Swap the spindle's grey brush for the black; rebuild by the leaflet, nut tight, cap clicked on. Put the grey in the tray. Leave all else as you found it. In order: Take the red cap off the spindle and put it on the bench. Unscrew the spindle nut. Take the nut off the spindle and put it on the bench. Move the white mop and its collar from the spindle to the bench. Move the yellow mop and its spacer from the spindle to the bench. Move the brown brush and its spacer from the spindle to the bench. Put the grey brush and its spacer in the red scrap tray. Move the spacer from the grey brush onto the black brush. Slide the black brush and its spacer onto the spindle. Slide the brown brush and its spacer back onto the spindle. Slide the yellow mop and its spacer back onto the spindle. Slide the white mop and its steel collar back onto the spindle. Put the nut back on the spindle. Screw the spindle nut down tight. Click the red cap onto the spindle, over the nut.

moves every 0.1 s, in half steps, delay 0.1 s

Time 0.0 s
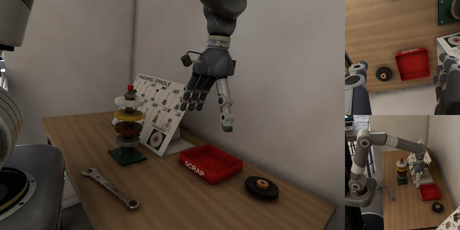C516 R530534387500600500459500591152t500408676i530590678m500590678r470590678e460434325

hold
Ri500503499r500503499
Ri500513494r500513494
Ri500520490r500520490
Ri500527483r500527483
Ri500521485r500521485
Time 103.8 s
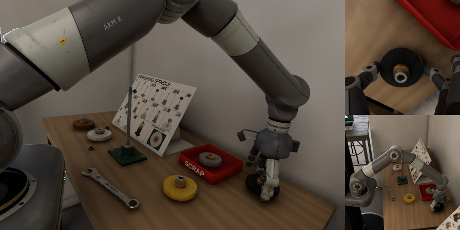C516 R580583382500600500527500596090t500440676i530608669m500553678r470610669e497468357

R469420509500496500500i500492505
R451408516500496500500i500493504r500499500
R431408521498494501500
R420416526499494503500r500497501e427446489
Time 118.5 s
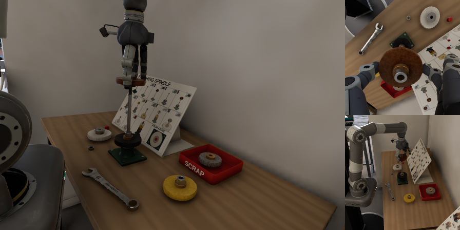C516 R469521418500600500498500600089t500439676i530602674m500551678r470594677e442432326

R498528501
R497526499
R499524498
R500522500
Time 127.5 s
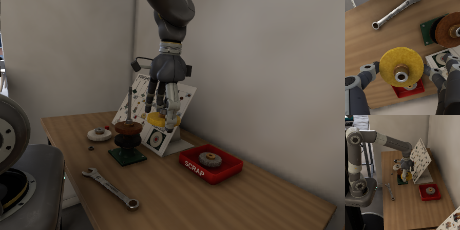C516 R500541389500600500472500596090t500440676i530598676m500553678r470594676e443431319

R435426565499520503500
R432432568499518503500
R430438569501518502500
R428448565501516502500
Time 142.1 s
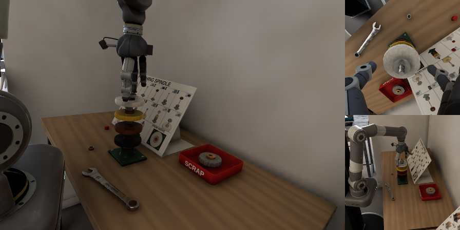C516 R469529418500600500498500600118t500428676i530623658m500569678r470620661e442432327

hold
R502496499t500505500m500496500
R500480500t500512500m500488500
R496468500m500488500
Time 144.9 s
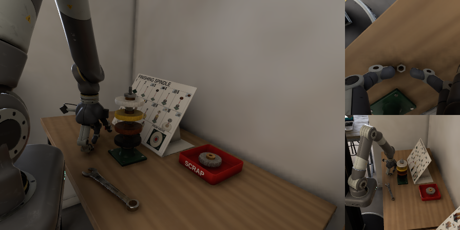C516 R434588424500600506502494600029t500473658i530624658m500525660r470625657e438443357

hold
R500500500
hold
Rt500504500m500496500
Rm500495500
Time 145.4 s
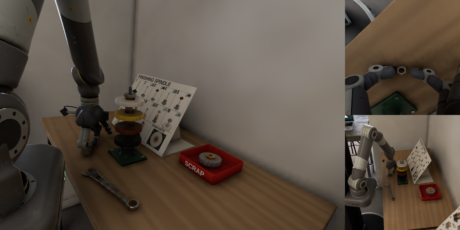C516 R434590424500600507502493600029t500473658i530624658m500525660r470625657e438443358

Rt500504500m500495500
Rt500504500m500495500
Rm500495500
Rt500503500m500495500
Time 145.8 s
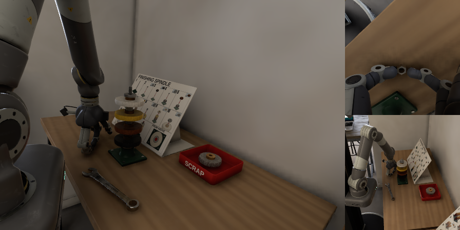C516 R434590424500600507502493600018t500477658i530624658m500519660r470625657e438443358

Rt500504499m500495500
Rt500504499m500499500
Rt500500499i500500499m500498499r500499501
Rt500501498i500497503m500495497r500493506
R500498500i500494505
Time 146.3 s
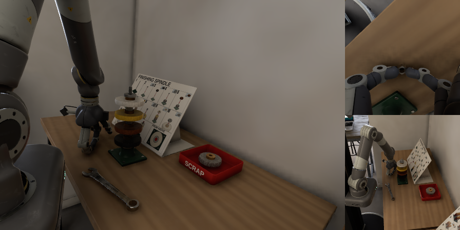C516 R434590424500600507502493600013t500480658i530623658m500516661r470625657e438443358

R500492500t500503499i500493505m500495498r500492506
R500484500i500493505r500492506
R500474500500496500500i500492506r500492506
R502464499500488500500i500492505m500495498r500492505
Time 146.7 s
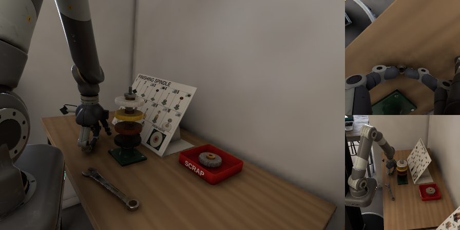C516 R434588424500600507502493600012t500480658i530614665m500515660r470616664e438442357

R502440493500474500500i500493505r500492505
R504416488500460500500r500492505
R508404480500446500500t500503498i500496502r500492504
R510402475500434500500i500499500
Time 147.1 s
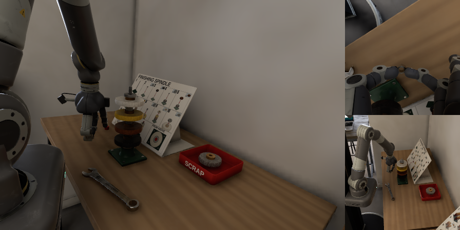C516 R434575423499600507482493598012t500480658i530607671m500514660r470606671e440438346

R513406472498430501500
R514412469498430501500i500497501
R518418468498430501500
R522424466497430499500i500496502
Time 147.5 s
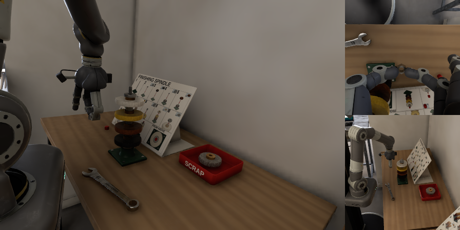C516 R437556418496600507441492580012t500480658i530605671m500514660r470600673e439432328

R526428467497432499500
R532430471497432499500
R539430473497432499500
R545432479496432501500
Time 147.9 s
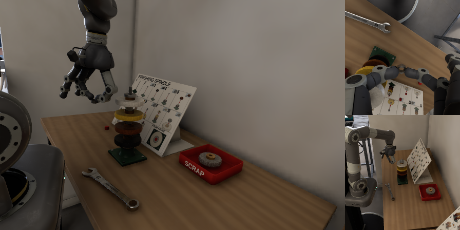C516 R443537409494600504406493532012t500480658i530601673m500515660r470600673e436431316

R559438493498434501500
R570444506497434499500
R576458527497436499500
R580476549497442499500
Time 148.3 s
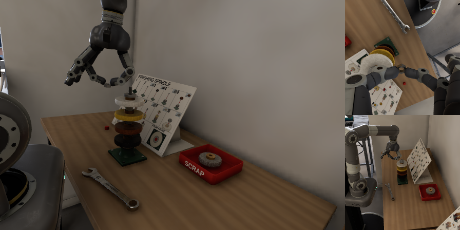C516 R453524407493600500401493487012t500480658i530600673m500515660r470600673e436431314

R566500550497456499500
R539516537500474500500
R518516519502488499500
hold
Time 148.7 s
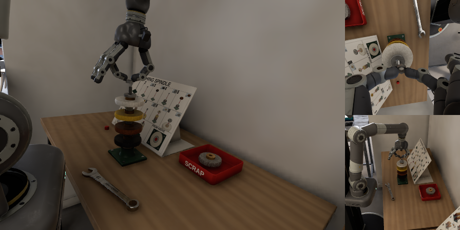C516 R468521416493600496414492449012t500480658i530600674m500514660r470600673e443432327

R501500502499500498500
hold
hold
R500508500
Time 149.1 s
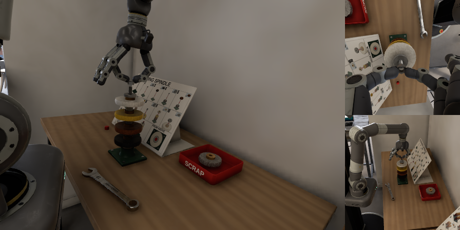C516 R469522417494600496415493448012t500480658i530600674m500515660r470600673e444432328

R500514500
R500516500
R500514500
R499514498
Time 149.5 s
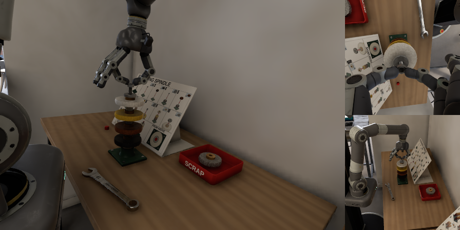C516 R469525417494600496415493448012t500480658i530600674m500515660r470600673e444433329

R500516500
R502514499
R502512499
R499508498
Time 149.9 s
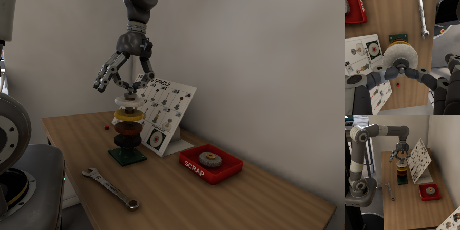C516 R469528417494600496415493448012t500480658i530600674m500515660r470600673e444433329

hold
hold
R500502500500522500500t500505499m500492496
R500502500500550500500t500506498i500498501m500490495r500498501
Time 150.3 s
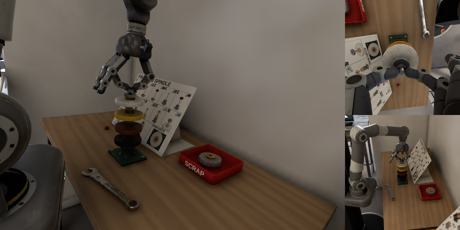C516 R469529417494600496415493448012t500480657i530600674m500515660r470600673e444433329

R500502500500572500500i500496502r500497502
R500504500500588500500i500496502m500489494r500496502
R500504500500594500500i500496502r500497502
R500504500500594500500
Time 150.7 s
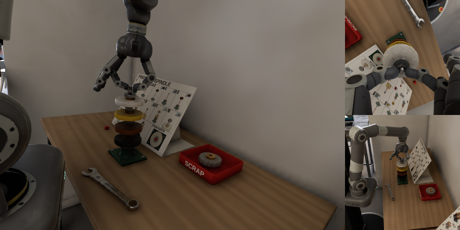C516 R469529418493600499401493487012t500480658i530598675m500515660r470598675e444432328

R500504500501592502500
R500504500501590502500
R500504500500588500500
R500504500500588500500
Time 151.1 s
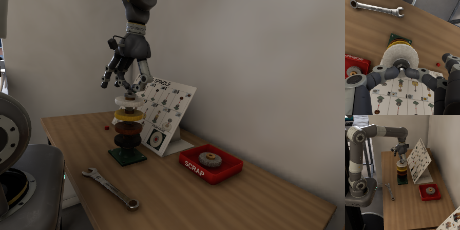C516 R469529418494600504417493556012t500480658i530595676m500515660r470596676e442432325

R502504499500588500500
R502504499500588500500
R502504499500588500500
R502506499501588502500
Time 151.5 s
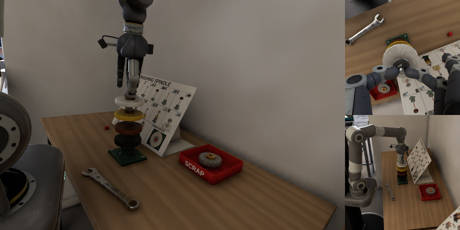C516 R469529418498600506471493595012t500480658i530595676m500515660r470596676e441431323

R502506499501588502500
R502506499500588500500
R502506499500588500500
R502506499500590500500
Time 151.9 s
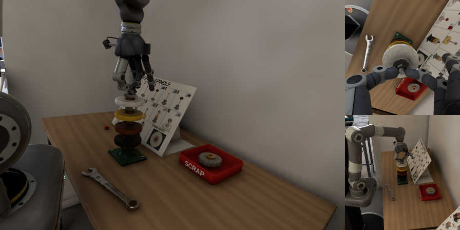C516 R469529418503600506545493589012t500480658i530595676m500515660r470596676e441431323

R502506499500590500500
R502506499500592500500
R502506499500592500500
R502506499500592500500
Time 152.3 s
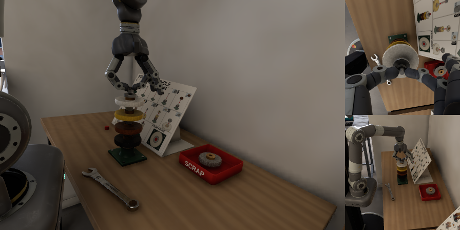C516 R470529418506600504588493547012t500480658i530595676m500515660r470596676e441432324

R502508499500594500500
R502508499500596500500
R502508499498598501500
R502508499498600501500e497504520
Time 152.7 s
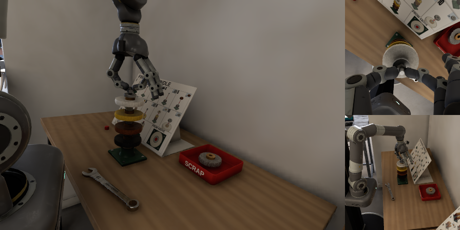C516 R470529417506600498595494468012t500480658i530595676m500515660r470596676e441432327

R502508499499602498500
R499508498499606498500
R500508500500606500500
R500508500498604501500
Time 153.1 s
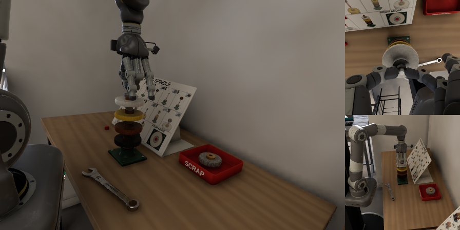C516 R469529417503600494545493411012t500480658i530595676m500515660r470596676e441433330

R500508500498590501500
R502508499500570500500
R501508497500542500500
hold
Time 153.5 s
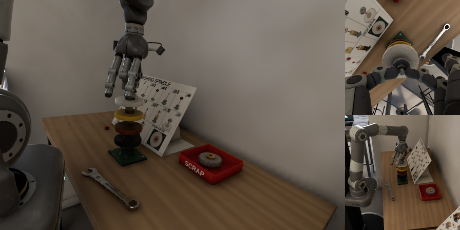C516 R469529417499600494479494403012t500480657i530595676m500515660r470596676e442433331

R502508499
hold
R502508499498500501500t500504499m500490495r500499500
R502508499498498501500t500502499m500496498
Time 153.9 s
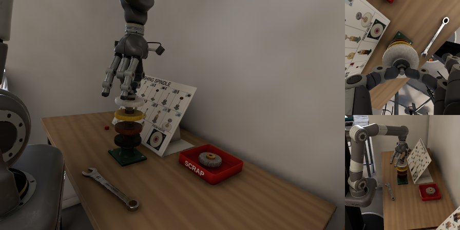C516 R469529417498600494472494404012t500480657i530595676m500515660r470595676e442433331

R502508499500494500500t500499500m500501500r500501500
R501508497500480500500t500498500m500502500r500501500
R501506497498462501500t500496501m500503501
R502504499498436501500t500495501m500504501
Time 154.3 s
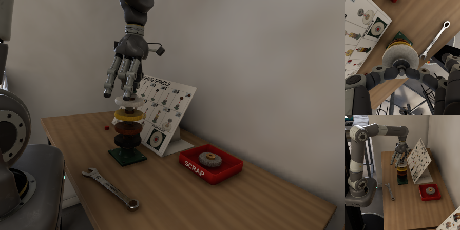C516 R469530417499600493483493402015t500479657i530595676m500516659r470596676e442433331

R502502499500412500500m500504500
R500500500502400499500t500497500m500503500
R500498500502396499500t500498500
R500498500500398500500t500499500i500505497m500502500r500505497
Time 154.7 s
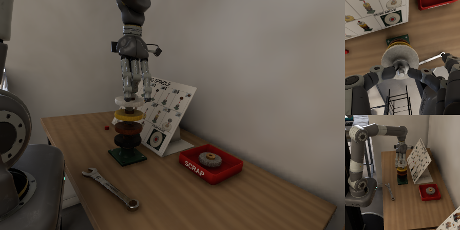C516 R470530417503600494550493413023t500474658i530595676m500520660r470596676e442433330

R501500502500402500500t500501500i500516491r500516491
R501500502500402500500i500520488r500522487
R500500500500402500500i500519488r500518488
R500500500500404500500i500514490r500512490
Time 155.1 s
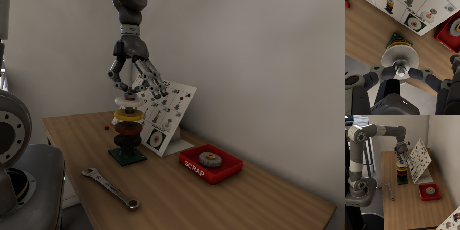C516 R470530417507600498596493473024t500475657i530612667m500522660r470615665e441432328

R500500500500406500500i500509493r500505496
R500500500500408500500
R500498500500410500500i500503498
R501498502500412500500r500505496
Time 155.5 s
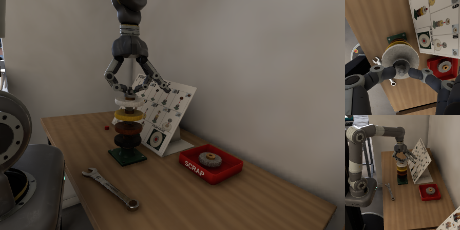C516 R470530418506600503589493545024t500475657i530623658m500522660r470620661e441432325

R500500500500412500500r500504496
R500502500500412500500
R500500500500412500500i500501498
R500500500500414500500
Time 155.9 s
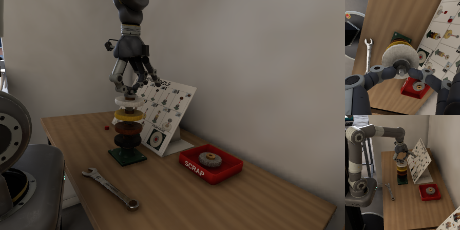C516 R470530418503600506548493587024t500475657i530623658m500522660r470624658e441431323

R498500501500416500500i500503497
R498500501500416500500i500503497
R500500500500414500500i500503497
R499500498500412500500i500503497
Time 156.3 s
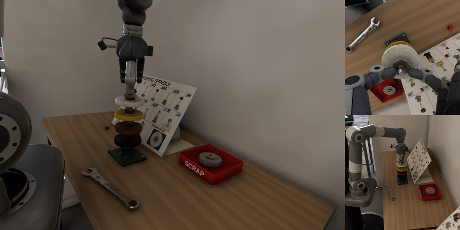C516 R469530418498600507475493597024t500475657i530621661m500522660r470625657e441431323

R499500498500412500500i500503497
R499500498498412501500i500503497
R500500500498412501500
R500500500500410500500i500506494
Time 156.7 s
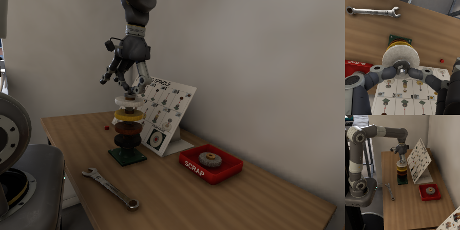C516 R469530418494600504419493558024t500475657i530618663m500522660r470625657e442432325

R499500498500408500500
R499500498500412500500
R500500500500426500500
R502500499500448500500i500506495
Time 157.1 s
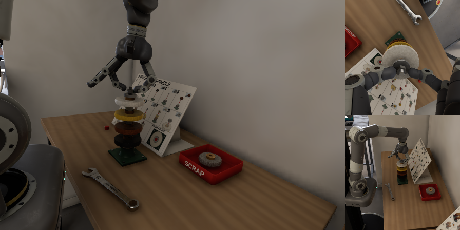C516 R469530418493600500400493494024t500475657i530619662m500522660r470625657e444432328

R502500499500474500500
hold
hold
R500500500500504500500t500502500m500499500
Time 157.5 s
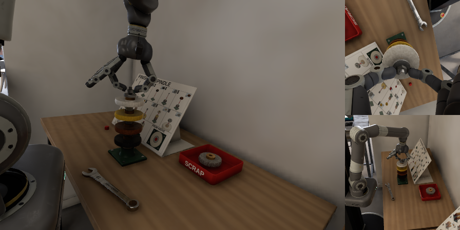C516 R469530417493600498403493476024t500475657i530624658m500522660r470625657e444433329

R500500500500506500500t500505500m500495500
hold
Rt500504500m500495500
Rt500499500m500495500
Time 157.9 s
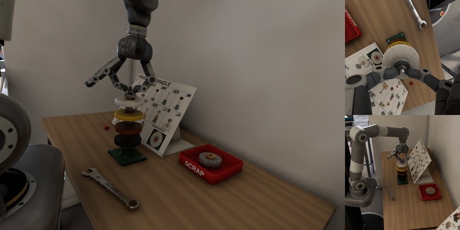C516 R469530418493600499403493479016t500479658i530625657m500518660r470625657e444433329

Rt500499500m500499500
Rt500502499i500498502m500496498r500496503
R500500500500504500500t500505498i500494505m500493496r500493506
R500500500500520500500t500505497i500490508m500492495r500492506
R500500500500540500500t500506497m500491496r500492506
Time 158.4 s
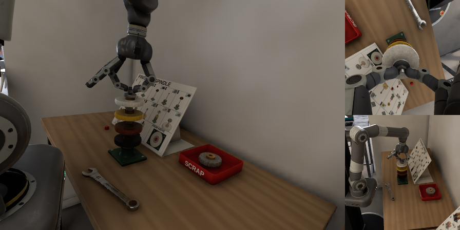C516 R469530418493600499402493480014t500479657i530622659m500516659r470621660e444433328

R500500500500564500500t500505498i500492506m500493498r500492506
R500500500500584500500i500492505r500492505
R500502500500590500500i500492505r500492505
R502502499500590500500i500492505m500493497r500492505
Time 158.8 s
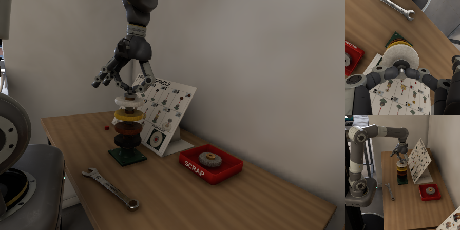C516 R469530418493600502407493535013t500479658i530610668m500515659r470610668e443432327

R502502499500590500500i500492505r500494504
R500502500500590500500i500493504r500494504
R500502500500588500500r500494503
R502502499500586500500
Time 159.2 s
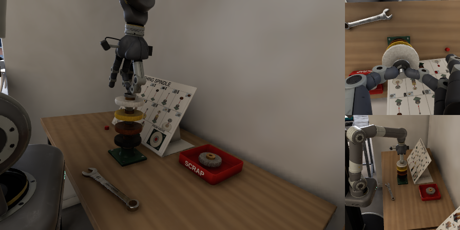C516 R469530418497600506451493587013t500480658i530601674m500515659r470602673e442432324

R502502499500586500500
R502502499500586500500i500498501r500499501
R502502499500586500500
R502502499500586500500
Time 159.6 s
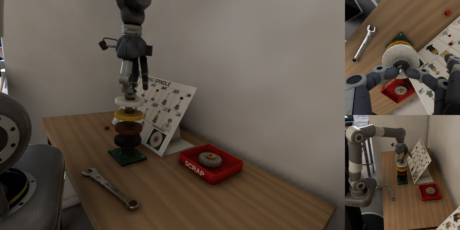C516 R469530418501600507508493599013t500480658i530600674m500515659r470598674e441431323

R502502499500586500500
R502502499500588500500
R502502499500588500500
R502502499500590500500
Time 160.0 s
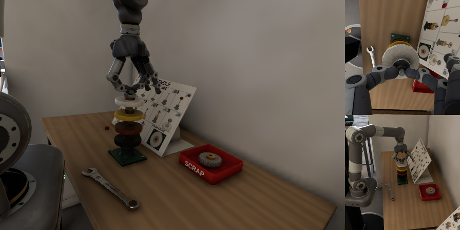C516 R470530418505600504575493566013t500480658i530599675m500515659r470598675e441432324

R502502499500592500500
R502502499500592500500
R502502499500594500500
R502502499500596500500e496502517
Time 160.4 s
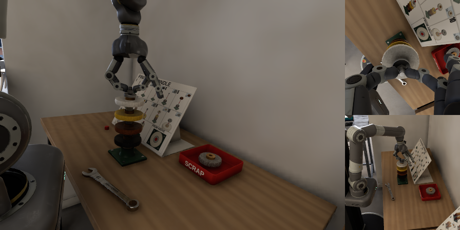C516 R470530418507600500600493501013t500480658i530599675m500515659r470598675e441432326

R502502499500598500500
R499502498500604500500
R499502498500600500500
R500502500500600500500
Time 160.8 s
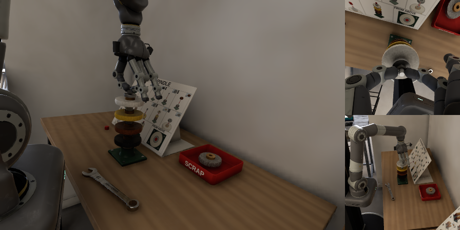C516 R470530417505600495573493432013t500479658i530599675m500515659r470598675e441432329

R500502500500602500500
R500502500500604500500
R500502500500594500500
R500502500500574500500
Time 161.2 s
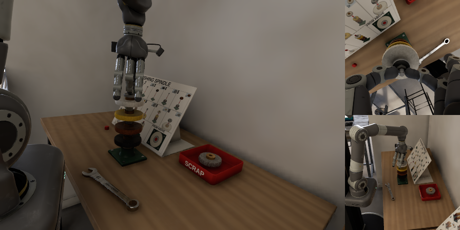C516 R469530417501600493503493400013t500479658i530599675m500515659r470598675e441433331

R502502499500550500500
R502502499500522500500
hold
hold
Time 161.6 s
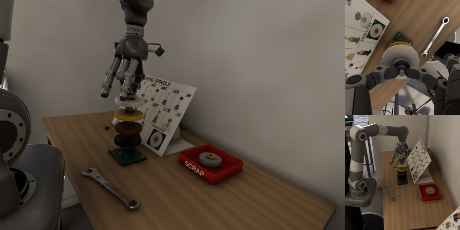C516 R469530417498600493472493404013t500479658i530599675m500515659r470598675e442433331

R502502499500496500500t500503498m500497499
R502502499500490500500t500501500m500499500
R502502499500476500500t500499500m500501500
R502502499500458500500t500497500m500503500
R502502499500430500500t500496500m500504500
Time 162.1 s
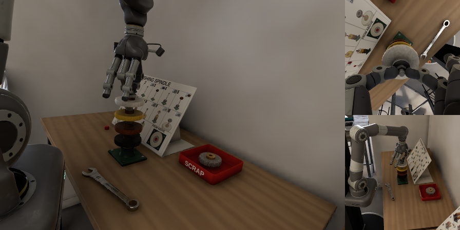C516 R469530417499600493477493403013t500479658i530599675m500515659r470598675e442433331

R502500499498406501500t500496500
R500500500498398501500t500496500m500503500
R500500500500398500500m500501500
R500498500501398502500t500499500i500503498m500502500r500503498
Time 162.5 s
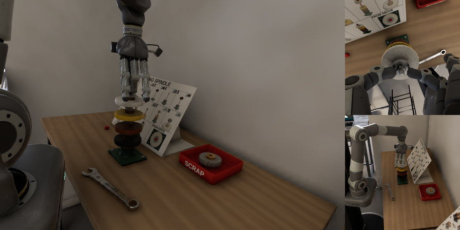C516 R470531417503600493544492410022t500475658i530599675m500520659r470598675e442433331

R500498500501400502500t500501500i500514491r500515491
R501500502500402500500t500502500i500516490r500516490
R501500502500404500500i500519488r500516489
R501500502500404500500i500513490r500513491
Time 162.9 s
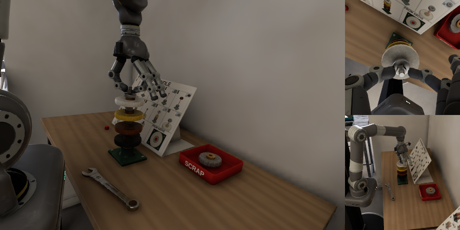C516 R470530417507600497594493468024t500474657i530609668m500521659r470610668e441432328

R500500500500406500500i500509493m500501501r500509493
R500500500500408500500i500505496r500506495
R500500500500410500500
R500500500501412502500r500502498
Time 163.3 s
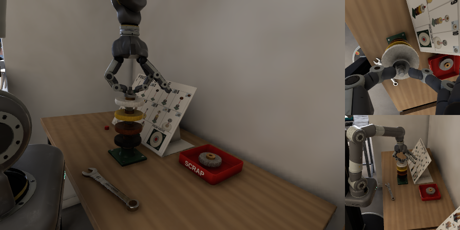C516 R470531418507600502592493540024t500475657i530624658m500522660r470622659e441432325

R500500500501412502500
R500500500500412500500
R500500500500412500500
R498498501500414500500
